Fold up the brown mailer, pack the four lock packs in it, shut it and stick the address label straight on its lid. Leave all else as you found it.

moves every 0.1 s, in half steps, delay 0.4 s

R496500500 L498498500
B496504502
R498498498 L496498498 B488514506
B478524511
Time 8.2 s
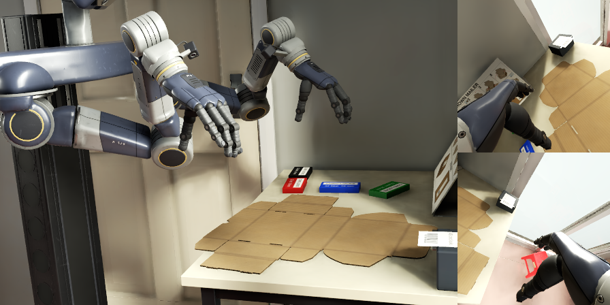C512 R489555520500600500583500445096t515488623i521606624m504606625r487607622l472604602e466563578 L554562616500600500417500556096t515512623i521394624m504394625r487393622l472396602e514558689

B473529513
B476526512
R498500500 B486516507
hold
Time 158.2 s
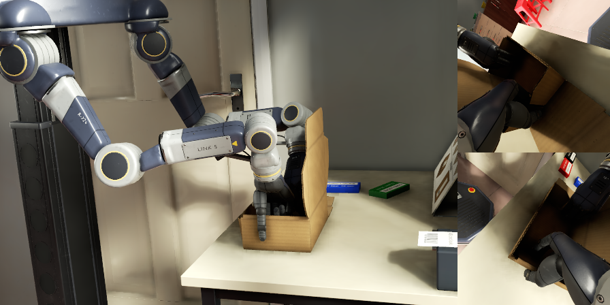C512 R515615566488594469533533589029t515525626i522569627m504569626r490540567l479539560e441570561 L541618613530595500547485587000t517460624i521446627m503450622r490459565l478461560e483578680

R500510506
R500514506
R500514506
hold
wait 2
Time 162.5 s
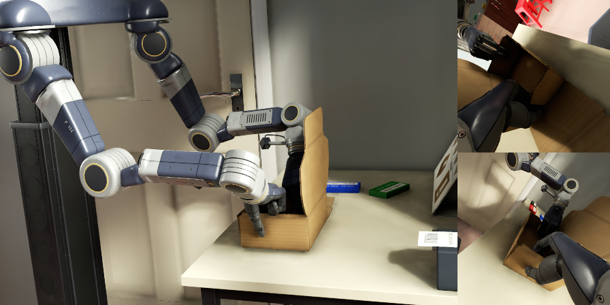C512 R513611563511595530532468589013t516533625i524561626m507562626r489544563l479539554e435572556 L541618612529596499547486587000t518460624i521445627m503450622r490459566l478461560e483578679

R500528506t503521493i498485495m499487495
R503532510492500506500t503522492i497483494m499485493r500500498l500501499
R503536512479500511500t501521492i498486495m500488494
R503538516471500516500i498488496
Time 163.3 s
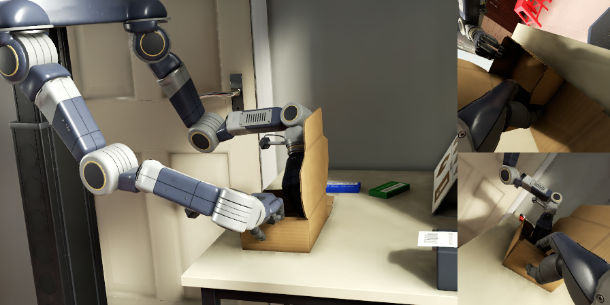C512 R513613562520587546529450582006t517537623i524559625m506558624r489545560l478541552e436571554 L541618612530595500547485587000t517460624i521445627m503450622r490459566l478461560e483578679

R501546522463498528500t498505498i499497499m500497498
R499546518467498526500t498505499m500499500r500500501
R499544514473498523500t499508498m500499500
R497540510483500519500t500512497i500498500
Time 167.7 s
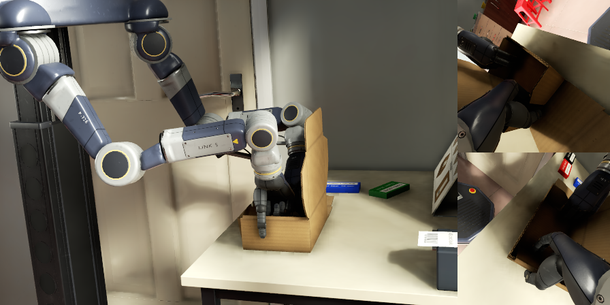C512 R515614566488594469533533588036t515525623i523573625m506580624r490540563l478539557e441569561 L541618613530595500547485587000t518460624i521445627m503450622r490459566l478461560e483578680

Rt501517495r500500499
Rt501518495i500496499m500497499l500500499
Rt501518495
Rt501518495i500496500m500498500r499500499
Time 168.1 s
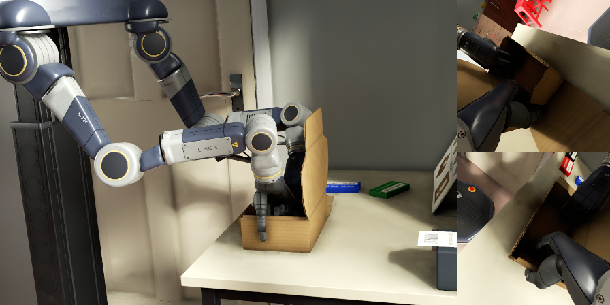C512 R514616565488594469533533588030t515527623i523570625m506575624r490541562l479540556e441570561 L541618613530595500547485587000t518460624i521445627m503450622r490459566l478461560e483578680

Rt498504501i498492500m498492502
Rt502523496i498483494m498488498
Rt503526494m499484493r500501499
Ri499491496m500484492
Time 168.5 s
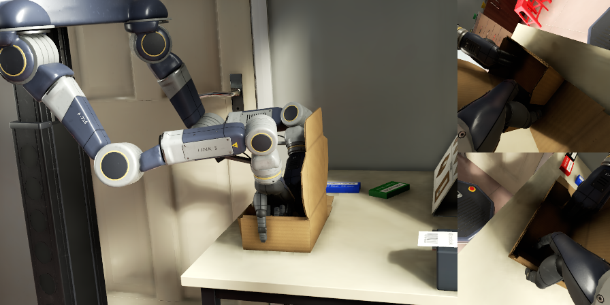C512 R514616565488594469533534588026t515529623i523568624m506572623r490541561l478540555e441569561 L541618613530595500547485587000t518460624i521445627m503450622r490459566l478461560e483578680

Ri499497499m501485491
Rt502521493i500499501m501485491
R503504510
Rt501521493i500498500
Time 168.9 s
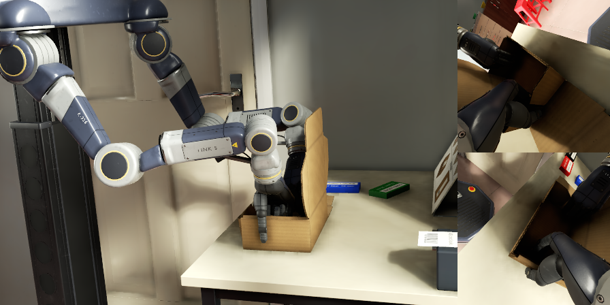C512 R514616565488594469533533588012t515532624i522559622m504561622r490541560l478540555e441570561 L541618613530595500547485587000t518460624i521446627m503450622r490459566l478461560e483578680

hold
hold
hold
R498490500512500497500t500515495i501503502m498505505r500498505l501499504
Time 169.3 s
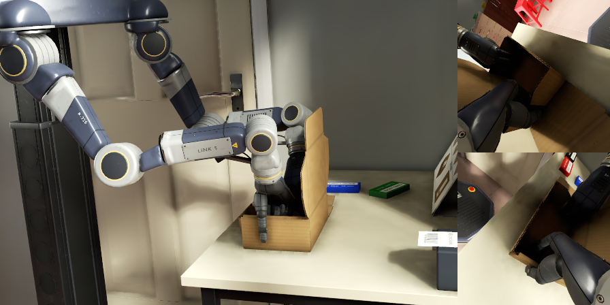C512 R515616565489594469533533589008t516534625i522557622m507556619r490542560l478540555e441570561 L541618613530595500547485587000t518460624i521446627m503450622r490459566l478461560e483578680

R494478492528500491500t502530487i500496499m497498502r500499503l501500502
R495474488531500488500t505541478i499489496m497492499r500499500l500501499
R495474488533502488500t504537481i499489495r500501498l501500498
R497478486537504486500t504535485i499493498m500494498r500501498l500500498
R499480482539506486500t503529489i500499500m500499500l500501498
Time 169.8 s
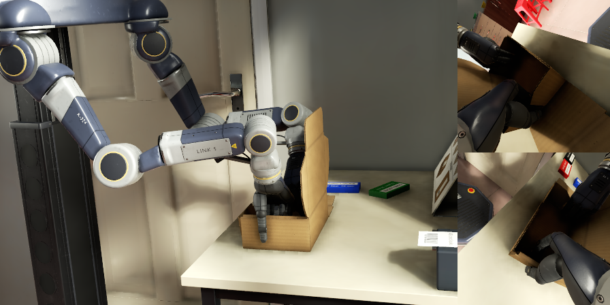C512 R514616565490596474533528590008t516533625i522557622m508556619r490542560l478540555e440570560 L541618613530595500547486587000t518460624i521446627m503450622r490459566l478461560e483578680

R499484482541506486500t502523492i500503502m501503501r500498496l500501498
R499488482541506484500t502519494i501505501m500504501l500501498
R497492480541508484500t502518495i501504501m501504501l500501498
R497498482543508486500t501516496i500503501
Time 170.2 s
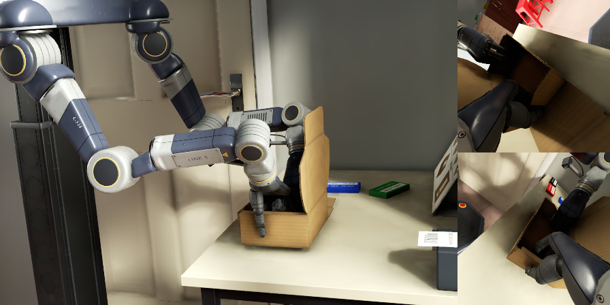C512 R514612566498600495532505595006t515532625i522553622m505553621r489548565l479540555e437572559 L541618613529596499547487587000t518460624i521445627m503450622r490460566l478461560e483578680

R498510494539504488500t500506499i499500500r500498499
R500512496533502488500t501508498i499496499m500496498
R500514498529502488500t501510497i499494498m499494497r500498499
R500516500526500491500t501509497i500495498
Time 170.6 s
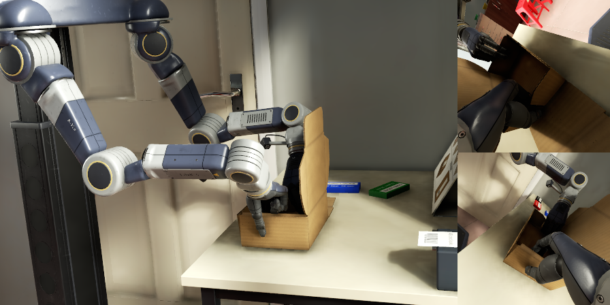C512 R514610564508597522532477592009t516536624i523560624m506560624r489547562l479541552e436572556 L541618613529596499547486587000t518459624i521445627m503450622r490459566l478461560e483578680

R502520502518500493500i500496499r501499498
R502524506t501509497i499494498m500494497
R502524508490500505500t501513496i498489497m500489495
R503522512479500511500t502525489i498486496m499489496r500499498
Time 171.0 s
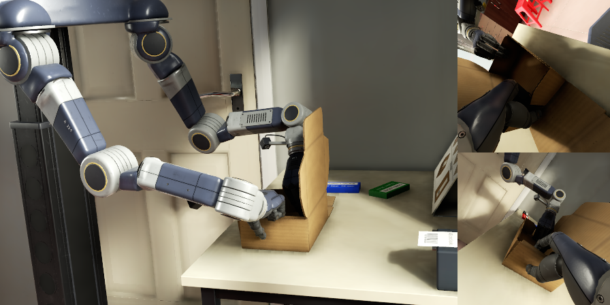C512 R513612563517587546530451582010t516537625i523561625m507562624r489546561l478542552e436571554 L541618612530595500547486587000t518460624i521445627m503450622r490459566l478461560e483578679

R503520514471500514500t503530485i498484495m499487495
R503520516467498516500r500499498
R503516518467498518500t502525488i499488496m499489495
R503514520469498518500t501520491i499490497m499491496r500500499l500500499
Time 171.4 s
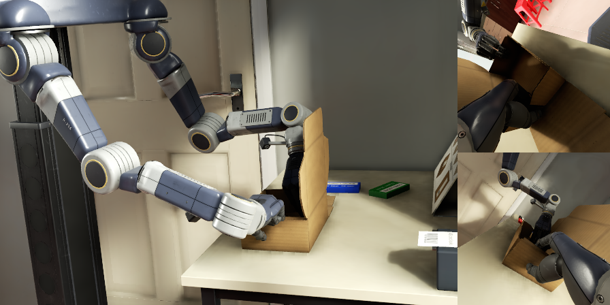C512 R513613562519584550529446579008t516539623i523563625m507562624r490545559l478542551e437569553 L541618612530595500547485587000t518460624i521445627m503450622r490459566l478461560e483578679

R503514520475498515500t500515493i499493497m499493497
R501514518483498513500t500511496i499496498m499496498
R501514514t499506498i499498499m499497499
R499516512494496506500t499504498m499498499
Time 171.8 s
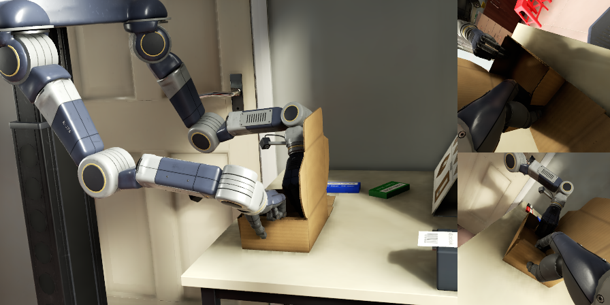C512 R514613562514594530533467589004t517542623i523561625m507562624r490543555l478542551e435572556 L541618612530595500547485587000t518460624i521445627m503450622r490459566l478461560e483578679

Rm500498499
Rt499505498
R499516514t500511496i500494499m500494498r499501504l501500501
R497516516496498506500t502524489i499488496m499488495l501500502
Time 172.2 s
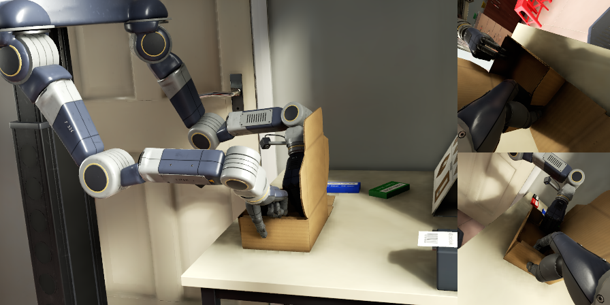C512 R514612563509598519535479591005t517541623i523561624m506562624r491542553l478542550e435573557 L541618613530595500547485587000t518460624i521446627m503450622r490459566l478461560e483578680

R493516520496500506500t504535479i497481492m499482491
R493516520494498508500t505535479m499482491l500500501
R497518518492496508500t505535478i497481492m499482491r499502503
R499524516488496509500r499502502l500500499
R499530516485496511500
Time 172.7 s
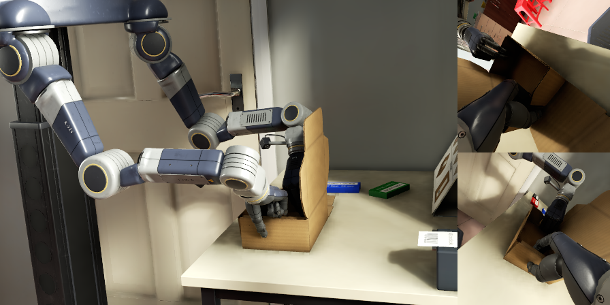C512 R514612563509598518536479591004t516542623i524561625m506562624r491541553l478542551e435573557 L541618613530595500547485587000t518460624i521446627m503450622r490459566l478461560e483578680

R499536516483496513500
R499542516483496515500
R499548516483496515500
R497552516481496515500
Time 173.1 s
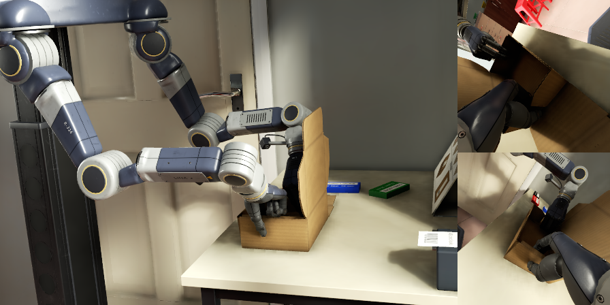C512 R514612563509599514537483591003t516543622i523561625m505562624r490542553l478542551e434574558 L541618613530595500547485587000t518460624i521446627m503450622r490460566l478461560e483578680

R497552516481496517500
R497552516483496519500
R497552516487496517500
hold
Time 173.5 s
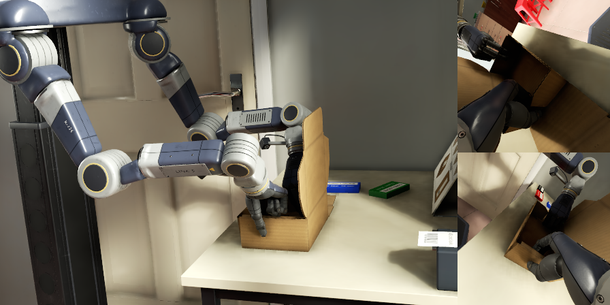C512 R514612563507600505538493592003t517543622i524561625m505562624r491541550l478542551e434573558 L541618613530595500547485587000t518460624i521446627m503450622r490460566l478461560e483578680

hold
R501546516499498510500t503530483i497485494m500485493 Lt500485494i500498501m501505498
R505542516505498510500t502525487i498488495m500488495
R505540514507498510500t501522490i498491497m500491497
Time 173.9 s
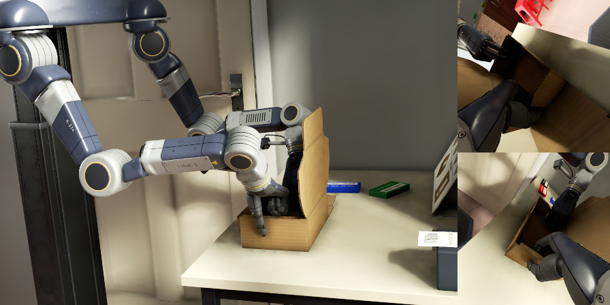C512 R514612564504600499538500592003t517543622i524560624m505561624r490541549l478542551e435573559 L541618613530595500547485587000t518460624i521446627m503450622r490460566l478461560e483578680

R503540512504498508500t501521491i499493498m500493497
R503542510t501521492i499495499m500495498
R503544510t501520492i500496499m500497499
R501546510497500510500t501520492i500497499
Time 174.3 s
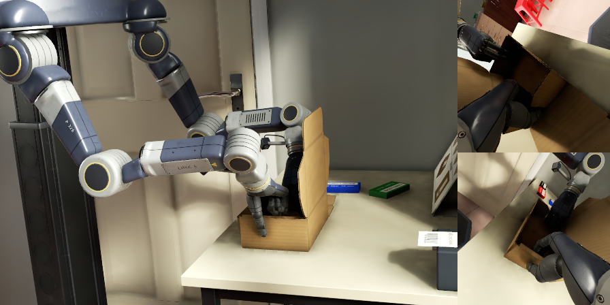C512 R514612564505600502538496592003t517540623i523558624m506559623r490542550l478542551e435573559 L541619613530595500547485587000t517460624i521446627m503451622r490460566l478461560e483578680

R501546510495500512500t500520492
R501546510497500512500t500519493i499498499m500498499
Rm500499500
Ri499499500
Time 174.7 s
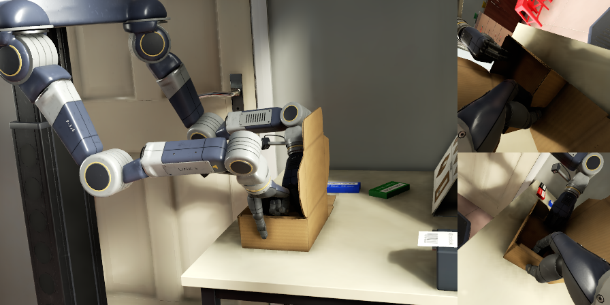C512 R515613565505600503537495593005t517537624i523556623m506557622r490543553l478542551e435573559 L541619613530595500547486587000t517460624i521446627m503450622r490460566l478461560e483578680

Rt500520493
Rt500515495r500500502
R496536506t500505499r500500501
R496528506t500499500i500501500m500501500r500500501
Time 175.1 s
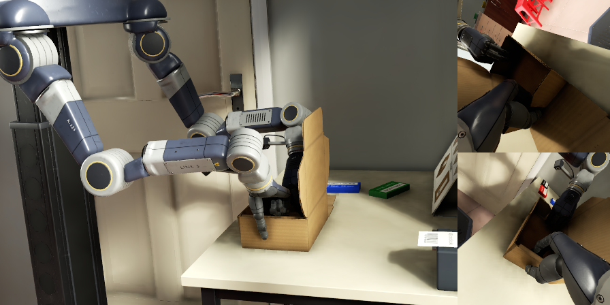C512 R515614565504600500537499593005t517535625i522555623m506556622r490543553l478542551e435573559 L541619613530595500547486587000t517460624i521446627m503451622r490460566l478461560e483578680

R496518504t500498500i500502500m500502500r500500501
R496506502t500498499i500504500m500504500r500500501
R496496502t501498499i500505500m500505500
R498490500t500495499i501509501m500509501r500499504l501498502
R500486500i502511501m500509502r500498507l501498505
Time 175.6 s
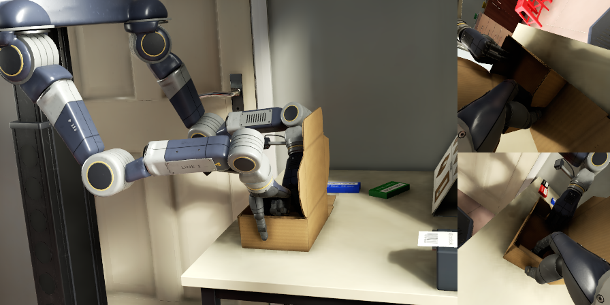C512 R515614566503600500537499593009t516532625i522556623m506557623r490543552l478542551e435573559 L541619613530595499547486587000t517460624i521446627m503451622r490459566l478461560e483578680

R500488500t499497500i502510501m500509502l501499504
Rt499500500i501507501m500506502r500499508l501499506
Ri500500501
Ri500495500l500499504
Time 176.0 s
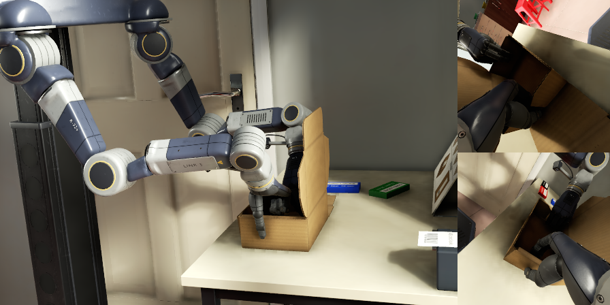C512 R515613566500600501537499593019t517529624i522562624m506563623r490542554l478541551e436573559 L541619613529596500547486587000t517460624i521446626m503451622r490459566l478461560e483578680

Rm500499500r500500502
Ri500495500m500498500r500500502l500500501
Ri499495500m500495500
hold
